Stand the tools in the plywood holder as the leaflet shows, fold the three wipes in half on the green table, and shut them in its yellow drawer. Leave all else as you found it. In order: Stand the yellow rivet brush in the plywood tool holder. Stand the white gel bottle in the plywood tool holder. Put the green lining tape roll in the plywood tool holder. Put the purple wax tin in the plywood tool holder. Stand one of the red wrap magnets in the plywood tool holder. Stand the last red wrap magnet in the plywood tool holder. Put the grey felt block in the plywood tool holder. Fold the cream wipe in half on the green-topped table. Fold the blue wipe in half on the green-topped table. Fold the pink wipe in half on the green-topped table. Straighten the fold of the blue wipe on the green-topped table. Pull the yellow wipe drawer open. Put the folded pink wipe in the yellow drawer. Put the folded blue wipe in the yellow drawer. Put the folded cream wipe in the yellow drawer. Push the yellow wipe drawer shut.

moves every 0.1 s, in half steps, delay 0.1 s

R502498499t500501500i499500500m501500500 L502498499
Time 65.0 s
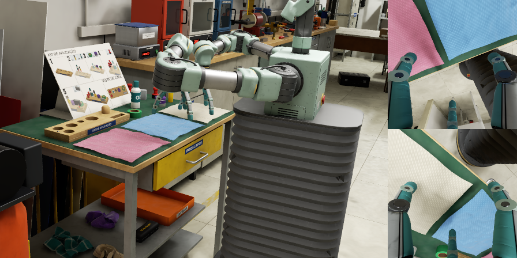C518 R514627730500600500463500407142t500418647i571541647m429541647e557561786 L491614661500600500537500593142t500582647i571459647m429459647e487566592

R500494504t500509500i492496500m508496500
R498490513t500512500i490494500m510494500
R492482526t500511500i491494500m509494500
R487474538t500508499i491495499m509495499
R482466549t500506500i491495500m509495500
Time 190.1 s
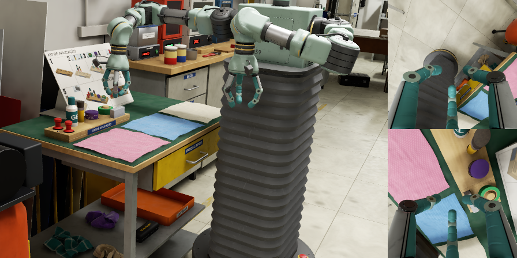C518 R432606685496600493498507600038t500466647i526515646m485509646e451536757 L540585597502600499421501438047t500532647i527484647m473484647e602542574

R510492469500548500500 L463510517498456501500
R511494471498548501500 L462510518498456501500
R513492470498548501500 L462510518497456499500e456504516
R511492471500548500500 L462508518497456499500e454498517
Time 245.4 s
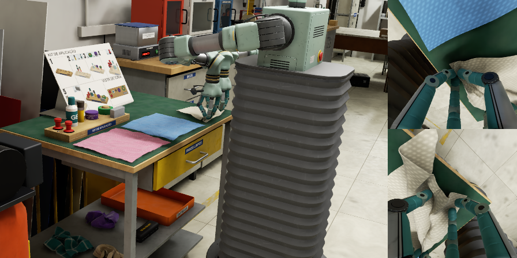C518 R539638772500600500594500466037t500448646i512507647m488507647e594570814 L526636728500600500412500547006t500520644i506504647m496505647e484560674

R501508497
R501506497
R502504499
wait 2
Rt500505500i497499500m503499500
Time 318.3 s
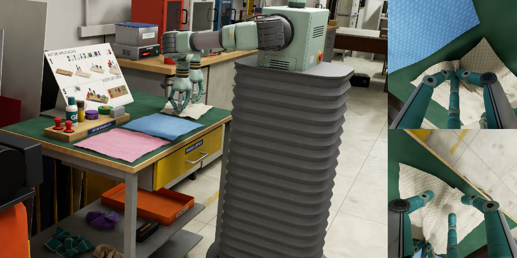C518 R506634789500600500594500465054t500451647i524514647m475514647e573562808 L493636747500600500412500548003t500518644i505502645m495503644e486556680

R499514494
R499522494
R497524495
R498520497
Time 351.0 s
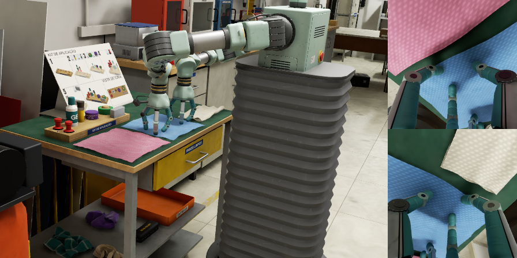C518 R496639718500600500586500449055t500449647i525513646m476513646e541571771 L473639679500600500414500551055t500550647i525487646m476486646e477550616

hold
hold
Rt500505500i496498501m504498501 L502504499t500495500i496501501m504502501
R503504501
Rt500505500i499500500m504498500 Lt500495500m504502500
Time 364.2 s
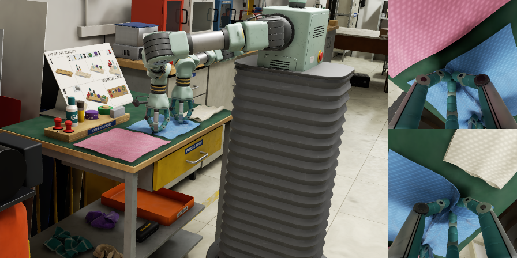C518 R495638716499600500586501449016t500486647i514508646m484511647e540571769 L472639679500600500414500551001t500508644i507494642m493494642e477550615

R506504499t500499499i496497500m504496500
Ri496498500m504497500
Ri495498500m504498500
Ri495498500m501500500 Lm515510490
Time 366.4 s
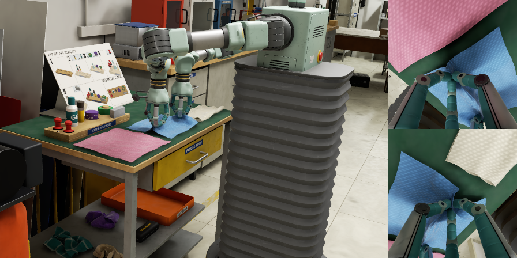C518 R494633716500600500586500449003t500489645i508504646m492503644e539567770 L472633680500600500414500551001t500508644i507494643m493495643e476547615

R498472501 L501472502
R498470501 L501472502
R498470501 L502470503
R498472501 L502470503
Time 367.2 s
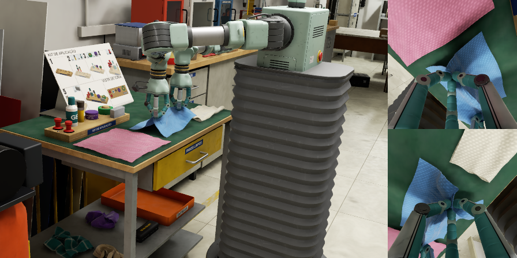C518 R493625716500600500586500449003t500489645i508504646m492503644e537561771 L471624680500600500414500551001t500508644i507494643m493495643e476542614

R500482500 L503480501
R500484500 L503484501
R501486502 L501486502
hold
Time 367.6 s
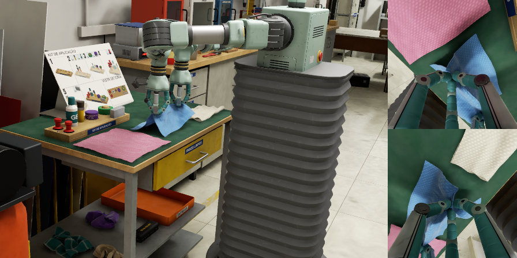C518 R492622716500600500586500449003t500489645i508504646m492503644e537559771 L471621680500600500414500551001t500508644i507494643m493495643e476540614

hold
hold
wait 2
R501494502 L503494501
R499490503 L501490502
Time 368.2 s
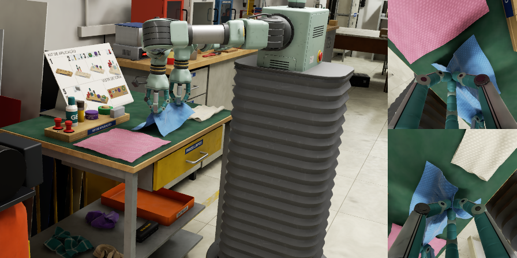C518 R492621716500600500586500449003t500489645i508504646m492503644e537559771 L471621680500600500414500551001t500508644i507494643m493495643e476540614

R498484504 L499484503
R498480504 L498480504
R496474505 L494474506
R492470507 L492470507
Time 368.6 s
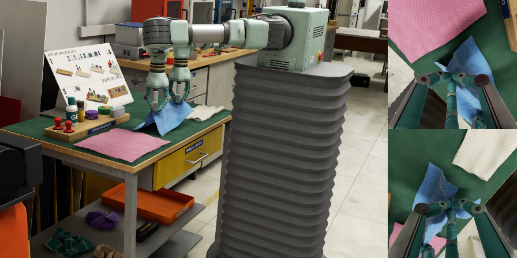C518 R491619717500600500586500449003t500489645i508504646m492503644e536557771 L471619681500600500414500551001t500508644i507494643m493495643e476539614

R489466509 L489466509
R485464511 L487466510
R483464510 L485466511
R479466512 L482466513
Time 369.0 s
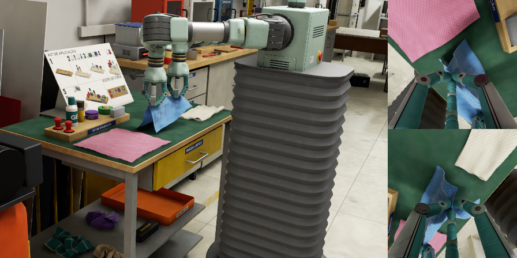C518 R489614718500600500586500449003t500489645i508504646m492503644e536554771 L468614682500600500414500551001t500508644i507494643m493495643e476536614

R477468513 L480470514
R477472516 L478472515
R475474517 L476474514
R473478518 L474476515
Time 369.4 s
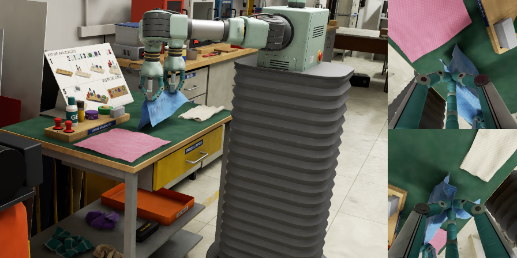C518 R485609720500600500586500449003t500489645i508504646m492503644e534549771 L464609684500600500414500551001t500508644i507494643m493495643e475533616

R471478517 L472478516
R471478517 L473478518
R473480518 L475480517
R475482517 L477480516
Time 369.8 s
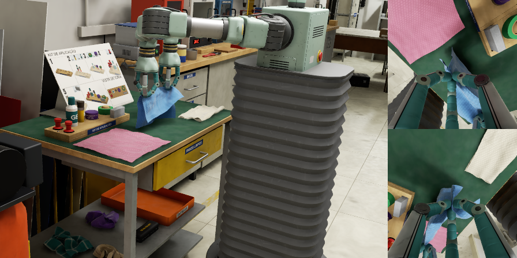C518 R479606723500600500586500449003t500489645i508504646m492503644e533546769 L459606687500600500414500551001t500508644i507494643m493495643e475532619

R478484515 L480482514
R482486513 L484484512
R487488510 L489488509
R491492508 L492490507
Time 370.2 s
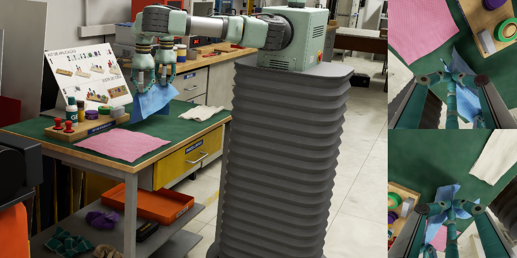C518 R475604725500600500586500449003t500489645i508504646m492503644e532544768 L456603689500600500414500551001t500508644i507494643m493495643e475530622

R496494505 L496494505
hold
hold
hold
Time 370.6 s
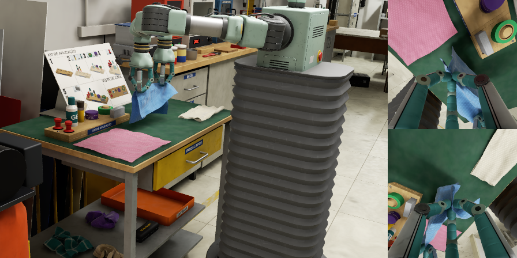C518 R474603726500600500586500449003t500489645i508504646m492503644e532543767 L454603690500600500414500551001t500508644i507494643m493495643e474530623

hold
hold
hold
hold
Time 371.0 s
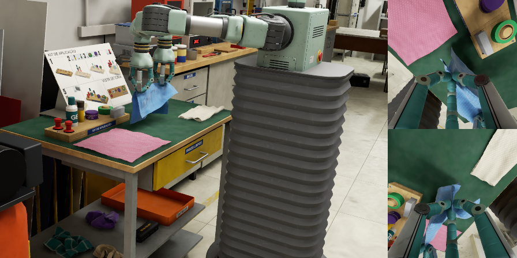C518 R474603726500600500586500449003t500489645i508504646m492503644e532543767 L454603690500600500414500551001t500508644i507494643m493495643e474530623

hold
hold
hold
hold
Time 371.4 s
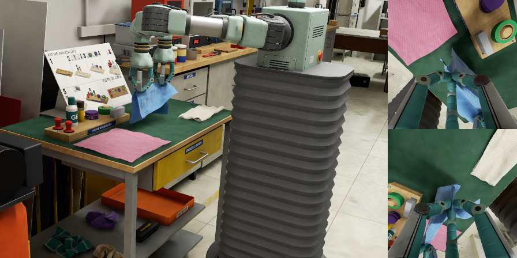C518 R474603726500600500586500449003t500489645i508504646m492503644e532543767 L454603690500600500414500551001t500508644i507494643m493495643e474530623

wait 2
R504500500 L504500500
R504504500 L504504500
R506510499 L506510499
R506514499 L508514498
R508520498 L510520497
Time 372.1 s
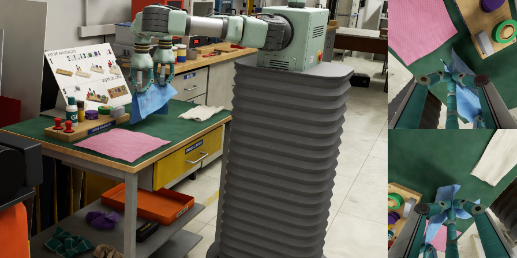C518 R474604726500600500586500449003t500489645i508504646m492503644e532544767 L455604689500600500414500551001t500508644i507494643m493495643e474531623

R511524498 L510524497
R514528496 L511528496
R516530495 L513528495
R518530492 L518530492
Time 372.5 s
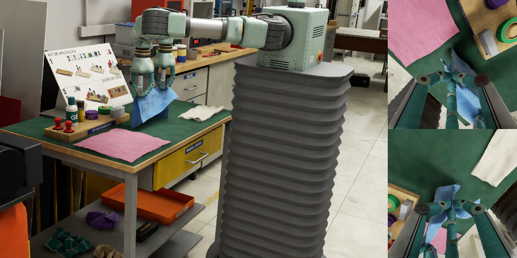C518 R475608726500600500586500449003t500489645i508504646m492503644e532546767 L455608689500600500414500551001t500508644i507494643m493495643e474533623

R520530491e507534500 L520530491
R522528490 L522528490
R524526489 L525526490
R525524490 L525524490
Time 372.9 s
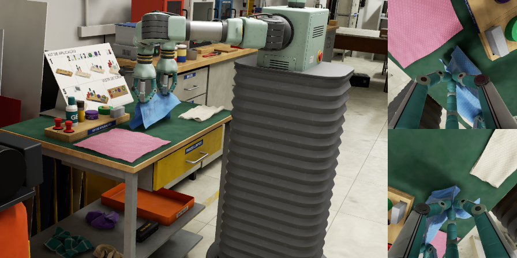C518 R478614724500600500586500449003t500489645i508504646m492503644e533551768 L458614687500600500414500551001t500508644i507494643m493495643e475536621

R526524489 L526524489
R526526489 L525526488
R525526488 L525526488
R525526488 L525524488
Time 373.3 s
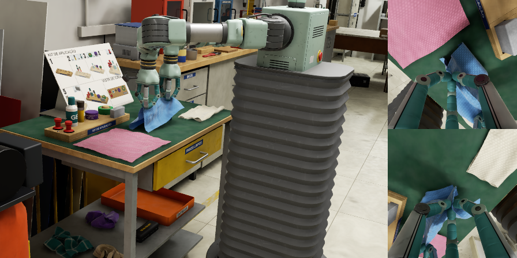C518 R482619722500600500586500449003t500489645i508504646m492503644e535556769 L462619685500600500414500551001t500508644i507494643m493495643e475539619

R525524488 L525524488
R526524489 L525524488
R526524489 L525524488
R526526489 L526524489
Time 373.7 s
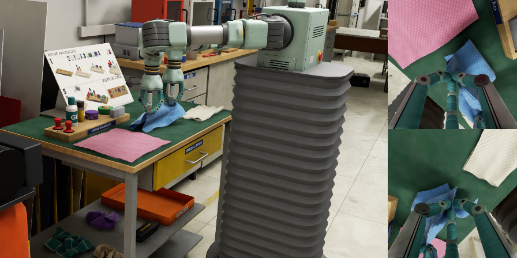C518 R485623720500600500586500449003t500489645i508504646m492503644e536559769 L465623683500600500414500551001t500508644i507494643m493495643e475541617

R525524488 L526524489
R525524488 L525524488e502514496
R527522487 L527522487e502508492
R529520486 L529520486
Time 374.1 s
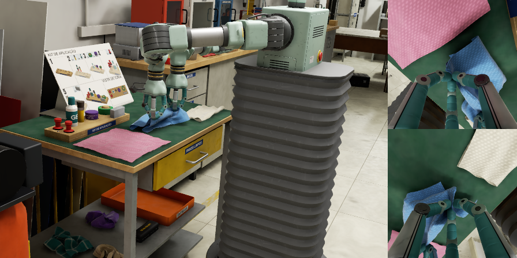C518 R489627718500600500586500449003t500489645i508504646m492503644e537562769 L469627682500600500414500551001t500508644i507494643m493495643e476544616

R531518486 L530518485
R533514485 L530514485
R533512485 L532512484
R532510484 L533510485
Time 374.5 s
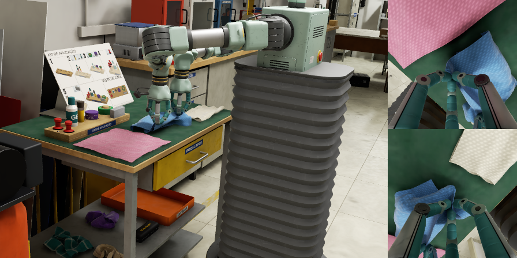C518 R494631715500600500586500449003t500489645i508504646m492503644e539566770 L474631679500600500414500551001t500508644i507494643m493495643e477546613

R534508483 L535508484
R535508484 L534508483
R535506484 L536506482
R535506484 L534506483
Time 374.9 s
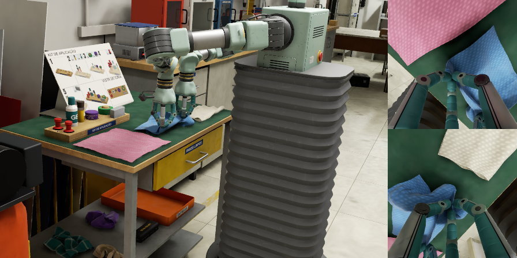C518 R499633712500600500586500449003t500489645i508504646m492503644e540568770 L480633676500600500414500551001t500508644i507494643m493495643e478547611

R534506483 L535506484
R534506483 L535506484
R534506483 L536506482
R534504483e502504499 L534504483
